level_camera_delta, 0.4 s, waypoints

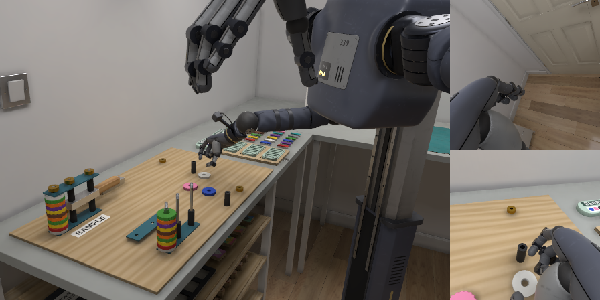R -54 507 1232, -42 88 -21, -44 0 90, 36, tips 15 12 112, 15 82 113, 6 44 74, -10 40 66, -21 39 59. L 33 61 380, 0 100 0, 96 0 29, 96, tips 15 12 123, 21 -106 124, 4 -106 125, -13 -107 122, -28 -104 102. Camera 1423, 1 35 94, 100 -4 0

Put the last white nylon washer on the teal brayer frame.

R502533507500502500499t500500500i500500500m500500500r500500500l499500499 L500500500
